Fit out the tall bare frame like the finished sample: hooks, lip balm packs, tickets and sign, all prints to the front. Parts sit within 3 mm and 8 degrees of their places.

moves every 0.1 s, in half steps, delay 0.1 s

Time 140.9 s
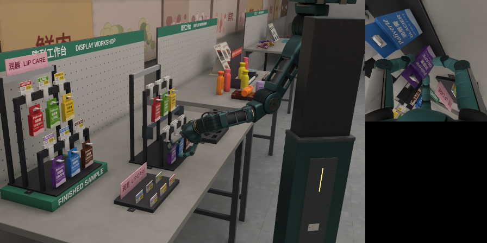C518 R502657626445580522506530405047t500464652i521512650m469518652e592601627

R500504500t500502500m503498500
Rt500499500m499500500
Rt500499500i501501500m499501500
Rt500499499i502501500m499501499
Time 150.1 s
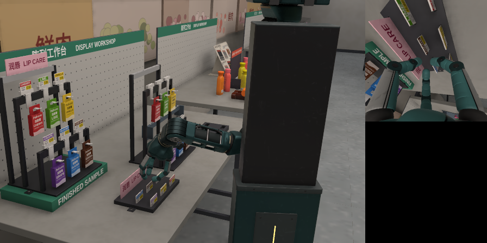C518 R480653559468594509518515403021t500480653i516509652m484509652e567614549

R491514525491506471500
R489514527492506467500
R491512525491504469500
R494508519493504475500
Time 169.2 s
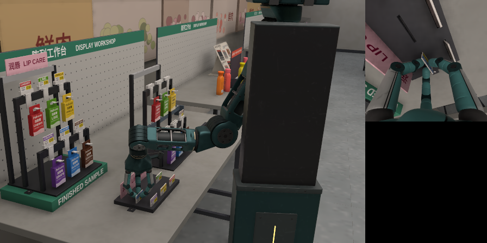C518 R471665548500600500515500401010t500487652i512507652m488507653e539605543

Rt500505500i496498500m505497500
Rt500505500i501500500m505497500
Rt500501499i499499499
Rt500504497i493496496m506497496
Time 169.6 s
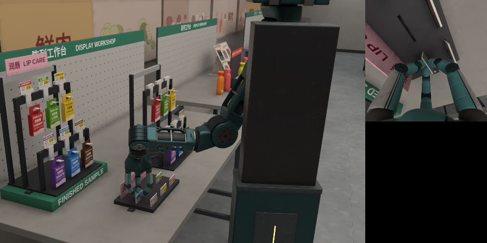C518 R471665548500600500515500401004t500491653i511506653m492505653e539605543

R500498500t500508495i487493493m510494492
R500486500t500511494i484491491m513492490
R502474502
R508466517
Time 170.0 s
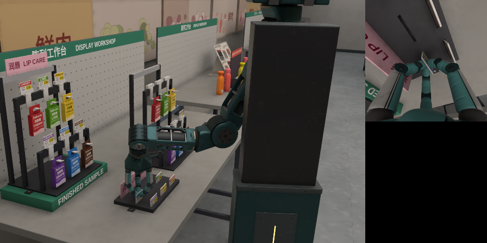C518 R471664548500600500515500401001t500493652i510506652m494504652e539605543

R516462538t500509495
R525458561500502502500
R533456580
R536456587502502502500
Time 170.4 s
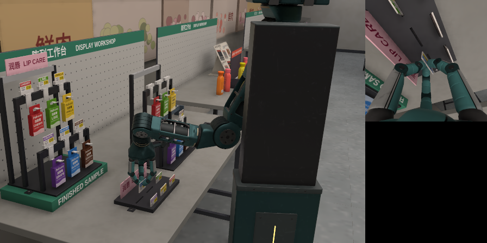C518 R474656556499600500515500401000t500493651i510506652m494504652e542607546

R536456589502504504500
R536456591
R536458591502502502500
R536460589502502502500
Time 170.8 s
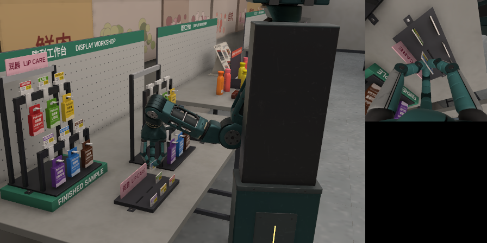C518 R482646575496600500512500401000t500493651i510506652m494504652e549610553

R536462589502504502500
R536460591502504502500
R536460593502502504500
R536460593502502504500
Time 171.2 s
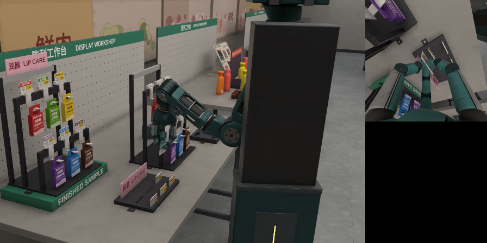C518 R490637595494600501510501401000t500493651i510506652m494504652e551610559

R534462590
R532462592502502502500
R532462594
R527466596
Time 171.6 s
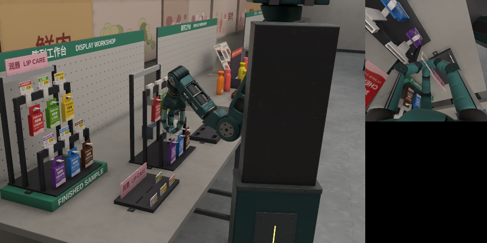C518 R498628616492600501509502400000t500493651i510506652m494504652e550608568

R521470597502498500500
R509476598502496500500
R495486594504494498500
R487496575504492498500
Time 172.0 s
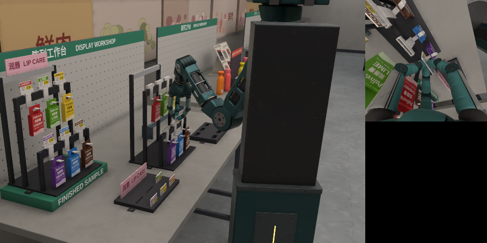C518 R502622637491600501510502401000t500493651i510506652m494504652e547603580

R484502551504492498500
R489502523
R495500506502498500500
R500500498
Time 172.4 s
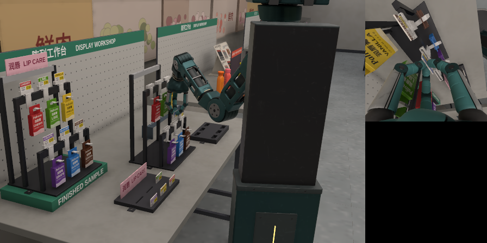C518 R500621649492600503515504401000t500493651i510506652m494504652e544599587

hold
hold
hold
R498510500502502502500
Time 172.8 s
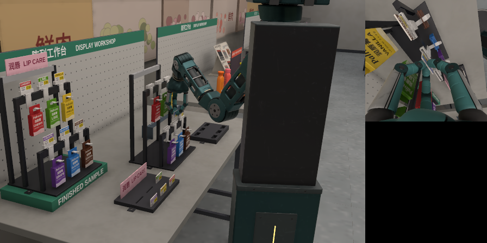C518 R500621649492600503516505401000t500493651i510506652m494504652e544599587

R498520502504502504500
R500522502
R500518502
R496514502
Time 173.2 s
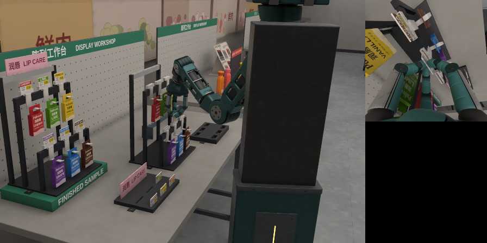C518 R499625649490599505515506401000t500493651i510506652m494504652e546600586

R492510503
R494506503
hold
hold
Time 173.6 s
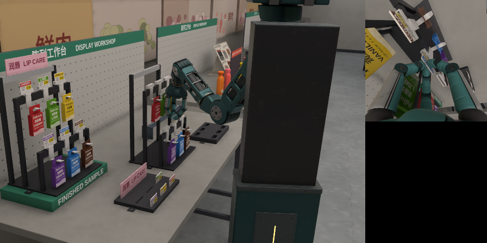C518 R498627650490599505515506401000t500493651i510506652m494504652e545600585

hold
R500500500
Rt500507496i488493493m510494493
Rt500500499i495497497m502499497
Rt500493501i502501500m495503500
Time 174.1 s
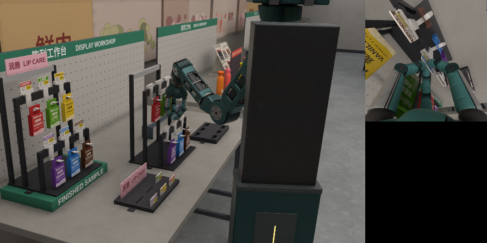C518 R498627650490599505515506401001t500493652i510506652m494504652e545600585

Rt500491501i504502500m492504501
Rt500491501i504503500m492505501
Rt500495500i504502500
Rt500499500i502501500m498501500
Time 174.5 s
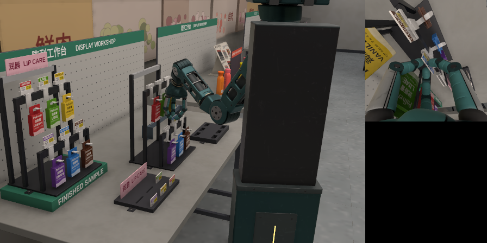C518 R498627650490599505515506401015t500483652i513508652m486508652e545600585

Rt500501500
hold
R502500500
hold
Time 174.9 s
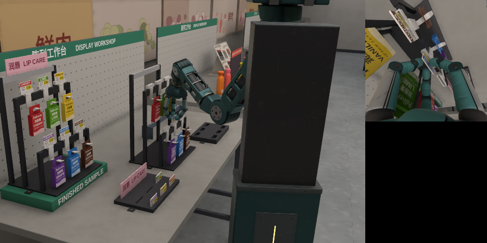C518 R498627650490599505515506401017t500484652i515508652m485508652e545600585

hold
hold
R502484498t500497500i502501500m498501500
R505468494500500502500
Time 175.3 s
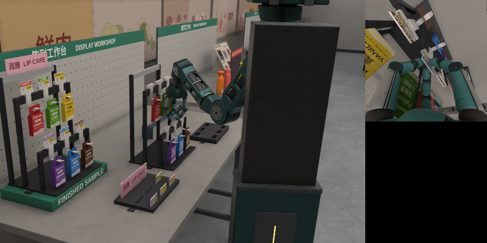C518 R498627650490599505515506401017t500484652i515508652m485508652e546600585

R517468478
R529478457500500502500
R528494429498498502500
R517508407
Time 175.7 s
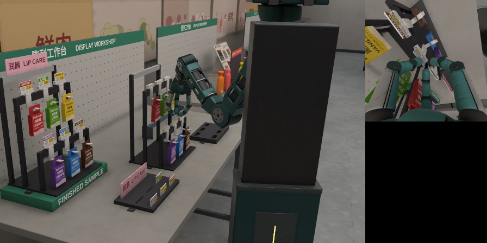C518 R503621643488599505515507401021t500481652i516509652m484509652e547602583

R499524399
R485532400498500498500
R479536401496500496500
R477538403496500496500
